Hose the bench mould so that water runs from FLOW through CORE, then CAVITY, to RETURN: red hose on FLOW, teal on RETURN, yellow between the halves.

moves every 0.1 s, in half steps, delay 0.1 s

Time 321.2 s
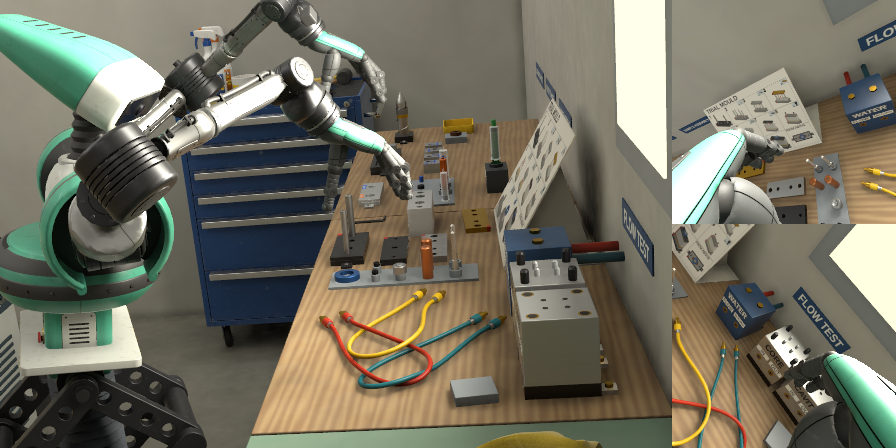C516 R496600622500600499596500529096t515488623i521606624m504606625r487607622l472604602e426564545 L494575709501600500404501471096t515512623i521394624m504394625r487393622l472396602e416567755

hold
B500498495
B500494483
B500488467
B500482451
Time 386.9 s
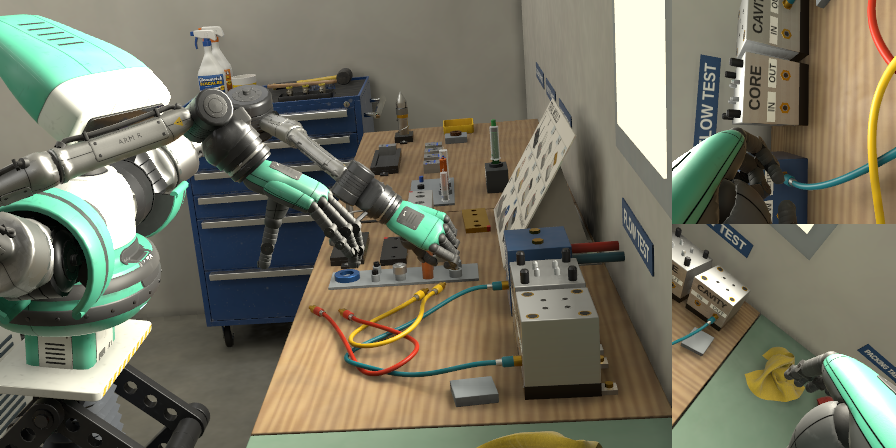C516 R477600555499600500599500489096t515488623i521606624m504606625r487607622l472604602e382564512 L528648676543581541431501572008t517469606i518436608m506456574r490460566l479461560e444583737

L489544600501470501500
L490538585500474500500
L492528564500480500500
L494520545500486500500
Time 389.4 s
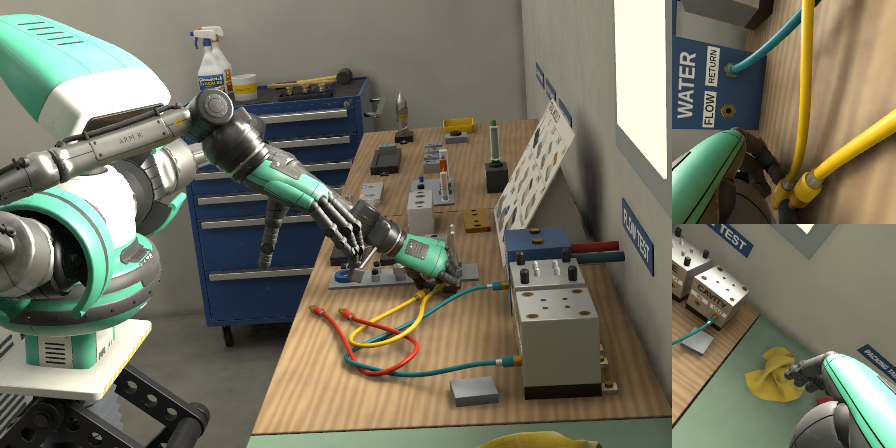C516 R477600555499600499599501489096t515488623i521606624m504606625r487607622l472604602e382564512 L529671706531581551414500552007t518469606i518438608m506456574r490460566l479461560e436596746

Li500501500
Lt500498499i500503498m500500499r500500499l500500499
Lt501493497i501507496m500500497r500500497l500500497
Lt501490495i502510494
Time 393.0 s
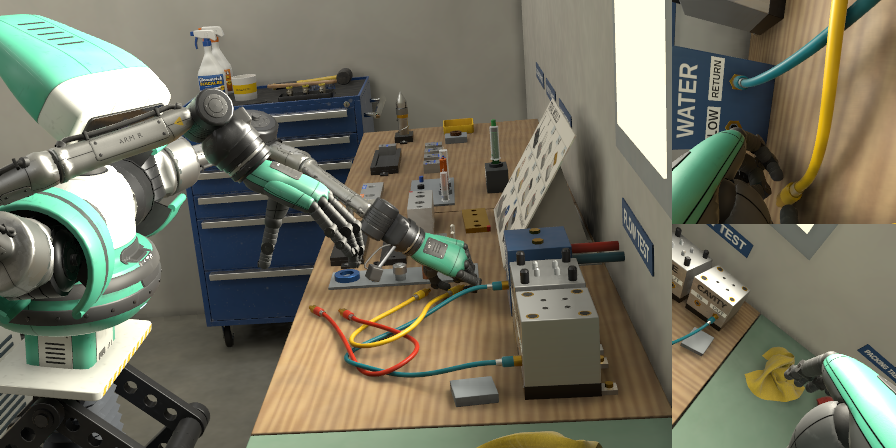C516 R477600555499600499599501489096t515488623i521606624m504606625r487607622l472604602e382564512 L537670701530581551414500551014t518474606i517433608m507457574r490460566l479461559e443596740

L478450480500524500500t500499499i500502499r500500499l501500500
L471460475500530500500t501495498i501506497m500500498r500500498l500500498
L473470478500528500500t500499500i499500500m500499500r499500500l501500500
L482484484499520501500t500497499i500504499m500500499r500500499l500500499
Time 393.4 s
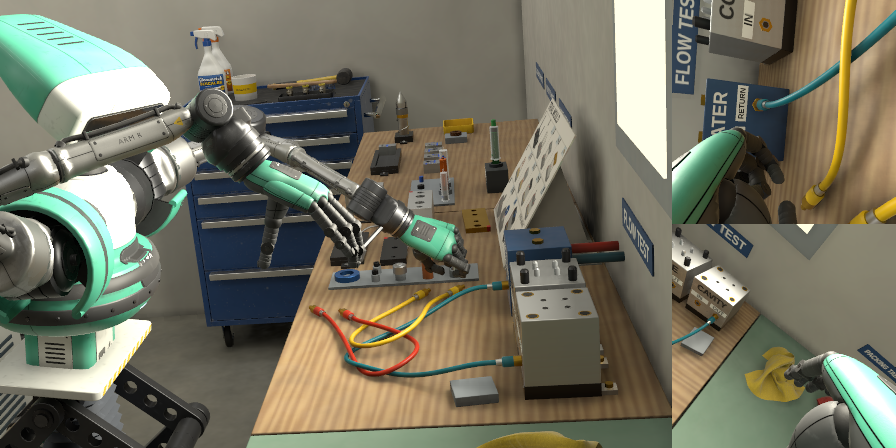C516 R477600555499600499599501489096t515488623i521606624m504606625r487607622l472604602e382564512 L533660697538581545424500565006t518469605i518438606m506457573r490460565l479461558e438593745

Lt500501502i500498502m500500502r500500501l500500501
L499500499500502500500t500501501i500499501r500500501
hold
hold
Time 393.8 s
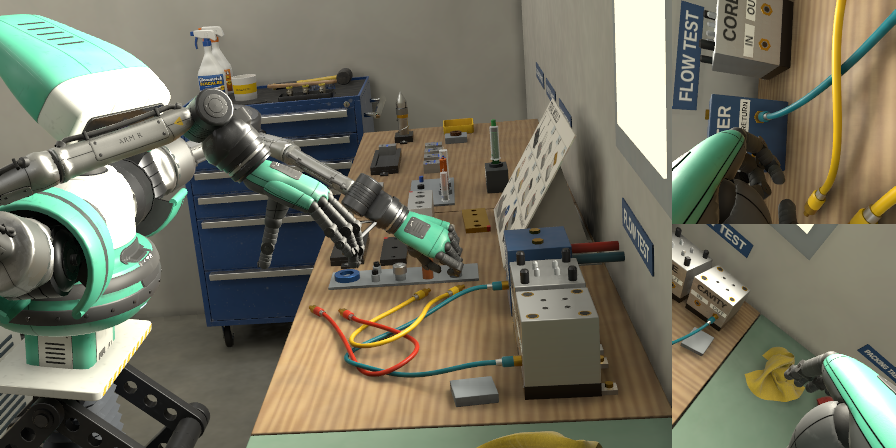C516 R477600555499600499599501489096t515488623i521606624m504606625r487607622l472604602e382564512 L531659696541581542428500569007t518469606i518437608m506457574r490460566l479461559e435593746

L503516503503500503500
L504534504506502506500
L504544504506502506500
L506540503507500504500
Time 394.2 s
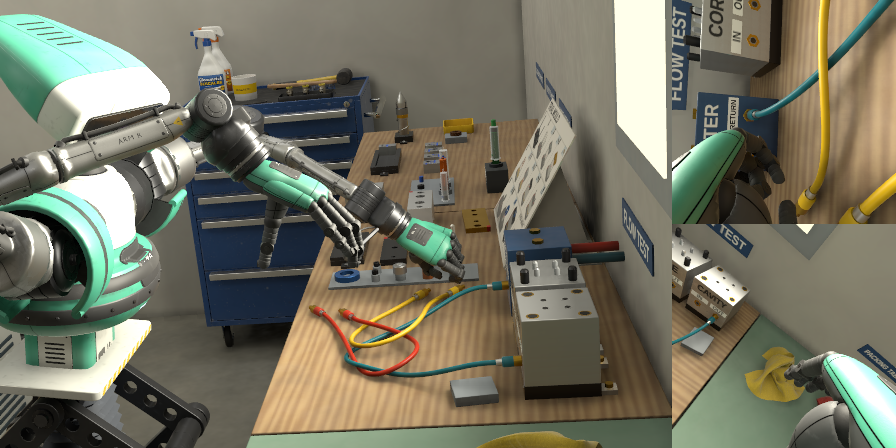C516 R477600555499600499599500489096t515488623i521606624m504606625r487607622l472604602e382564512 L532663696539581544429497570008t518470606i518436608m506457574r490460566l479461559e437593745

L503532503e514498489
L500524500e513502490
L499520501500500500500
L499520501
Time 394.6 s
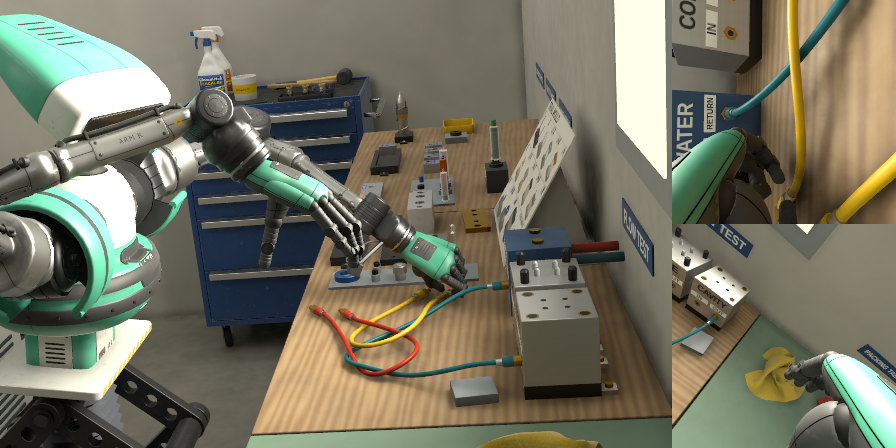C516 R477600555499600499599501489096t515488623i521606624m504606625r487607622l472604602e382564512 L533670697538580546428494570008t518470606i518436608m506457574r490460566l479461559e440594743

L500510500
hold
hold
Lt500497500i500502500
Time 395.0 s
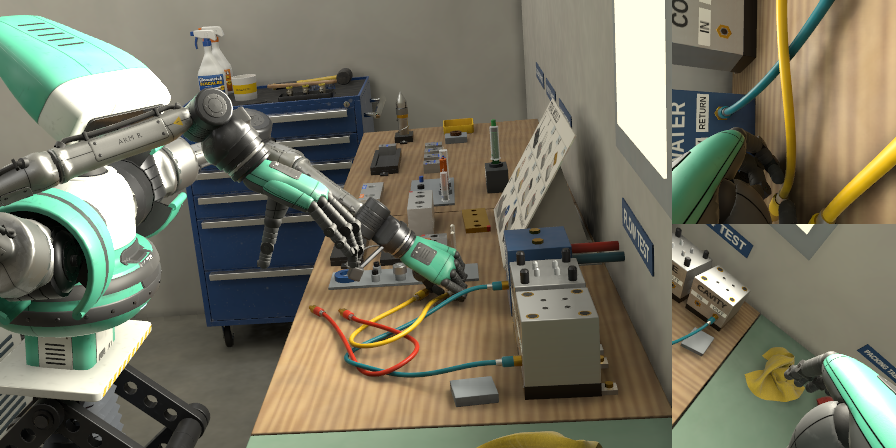C516 R477600555500600499599500489096t515488623i521606624m504606625r487607622l472604602e382564512 L533671697538580546428494570008t518470606i518437607m506457574r490460566l479461559e440595743

Lt500495500i500504500
hold
Li501504501
Li501504501
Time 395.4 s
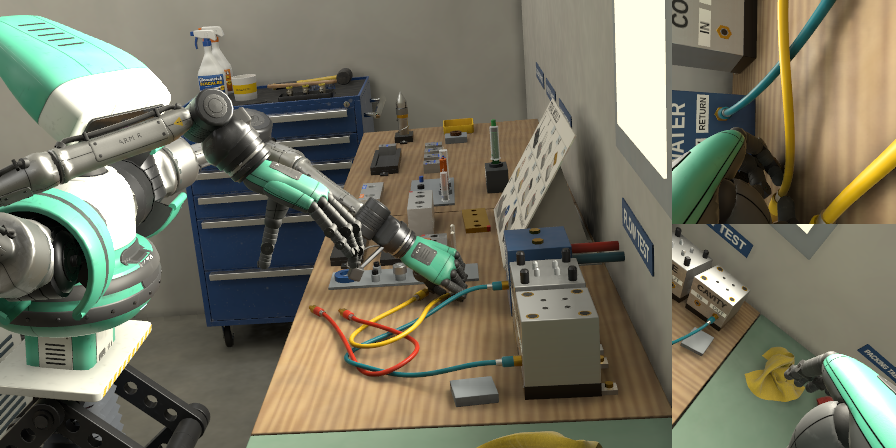C516 R477600555499600499599501489096t515488623i521606624m504606625r487607622l472604602e382564512 L533671697538580546428494570002t518465606i518439607m506457574r490460566l479461559e440595743

Lt500499500i501505500
Lt500498500i500505500
Lt500502500i500503500
Lt501495497i501506497m500500498r500500499l500500499
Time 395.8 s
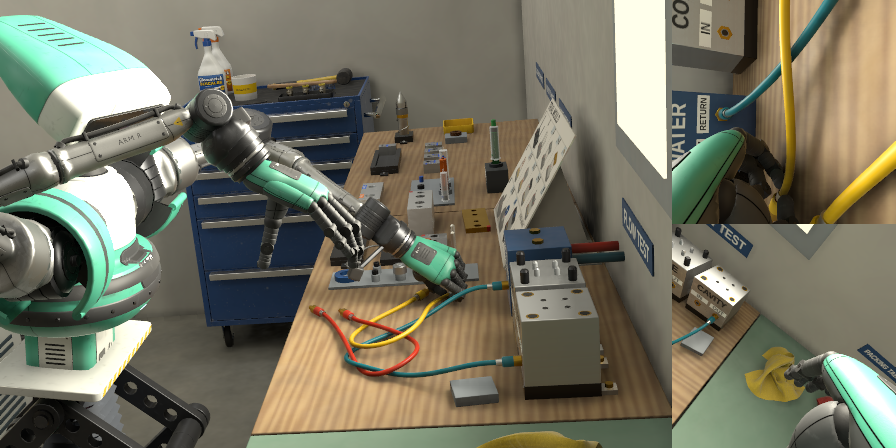C516 R477600555499600499599500489096t515488623i521606624m504606625r487607622l472604602e382564512 L533671697538580546429494570000t518465607i519442608m506457574r490460566l479461559e440595743

Lt502487492i503513492m500500497r500500497l500500497
Lt502481489i504517489m500500497l501500497
Lm500500497r500500497
Li504517489m500500497r500500497l501499498
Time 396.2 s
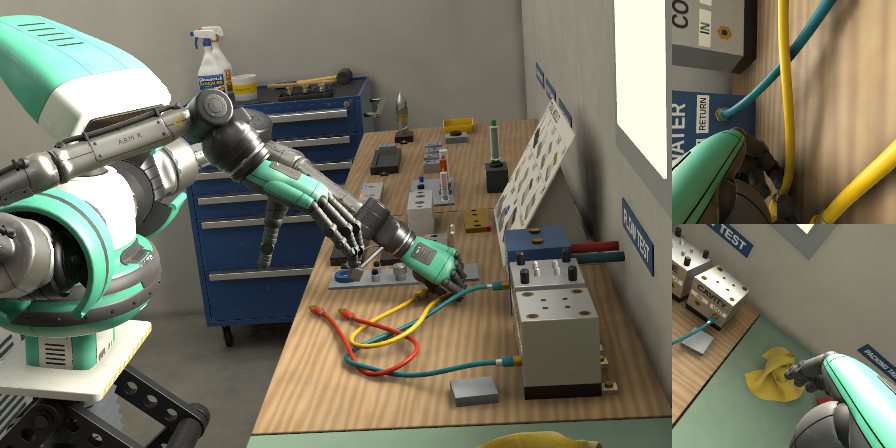C516 R477600555499600499599500489096t515488623i521606624m504606625r487607622l472604602e382564512 L533671697538580546429494570000t518464606i519443608m506457572r490460563l479461557e440595743

Lm500500497l501499498
Lm500500497r500500497l500500498
L500500503m500500497r500500497l500500498
L500478500503502500500
L500452492504504496500m500500497r500499497l500499498
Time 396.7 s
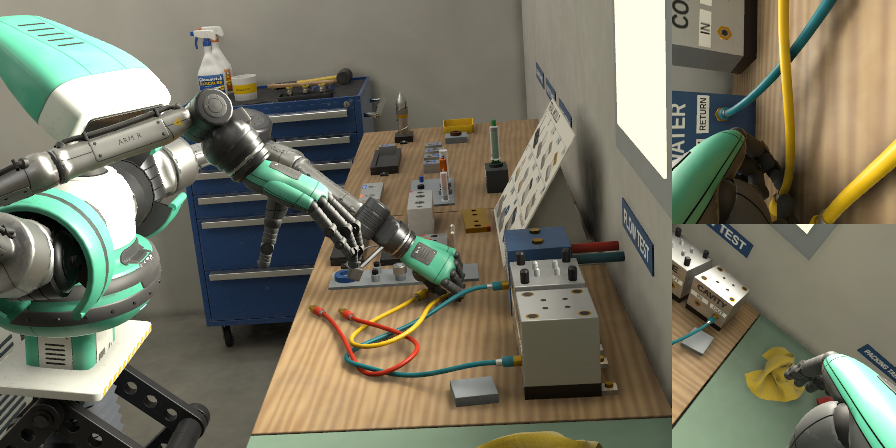C516 R477600555499600499599500489096t515488623i521606624m504606625r487607622l472604602e382564512 L532671697538580546429494570000t518464606i518443608m506457567r490460560l479460554e440595743

L499426467510514485500t501485491i503514491m500500497l500499498
L498414441517524475500t501490494i502510494r500499498l500499498
L497414414522532471500t501491495i502509495m500499498r500499499e510478490
L499424398522536473500l500499499e522474479
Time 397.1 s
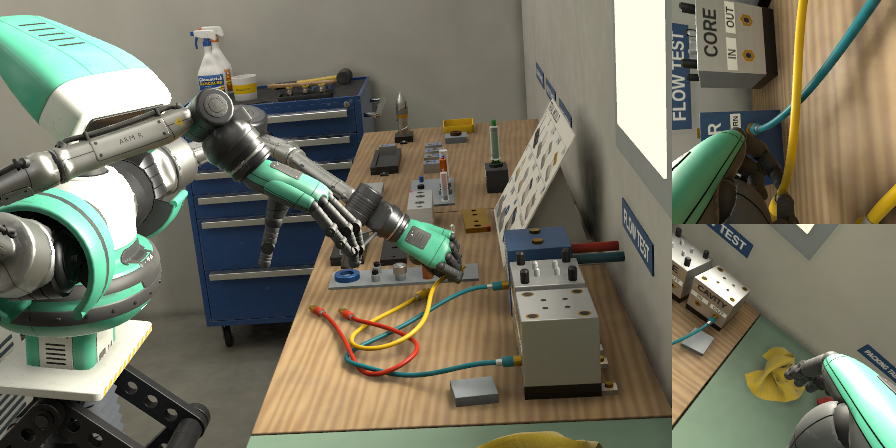C516 R477600555499600499599501489096t515488623i521606624m504606625r487607622l472604602e382564512 L533658691550573547435495576000t518464606i518444608m506457564r490459557l478459552e439592744

L500448388513538485500m500498499r499498499e533476468
L503468380503538497500e543472453
L503492374498536510500
L506494371493536515500t501489495i502511494
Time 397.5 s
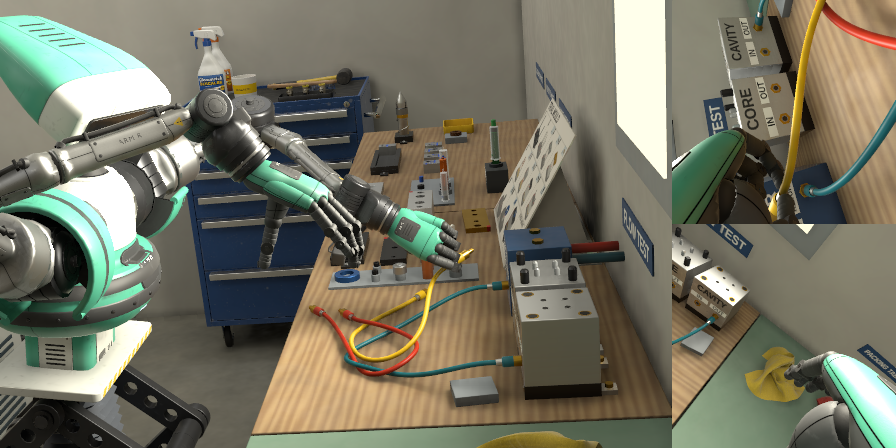C516 R477600555499600499599501489096t515488623i521606624m504606625r487607622l472604602e382564512 L533646668569561538456494590000t518464606i519444608m506455562r490458556l478458551e445587737

L502508373491536520500t501488493i502512492
L505504373491538520500t501486492i501514491e547468419
L508502373493538518500t501484490i499514490
L508500376493536518500t502483490i503517489e540488412
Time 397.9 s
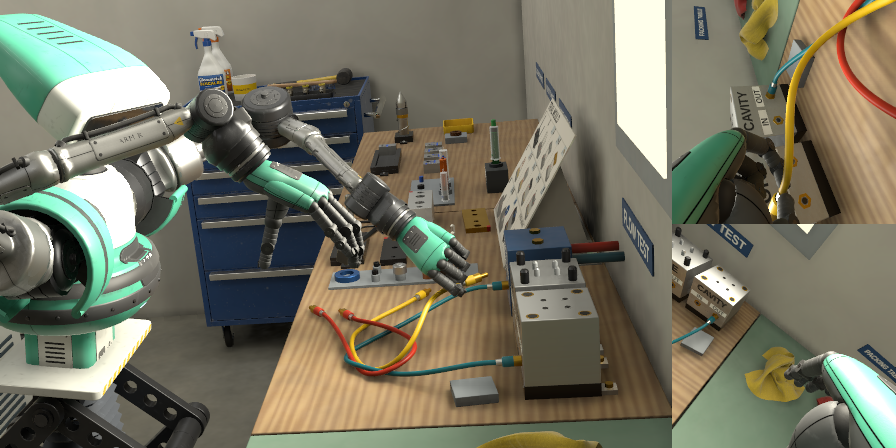C516 R477600555499600499599501489096t515488623i521606624m504606625r487607622l472604602e382563512 L534647640568571517481494598000t518464606i520444608m506455562r490457556l478458551e456582722

L505502390491530517500t503482489i504517488e535524430
L503504405493526515500
L504502432494520511500i504518488
L501502455496514507500
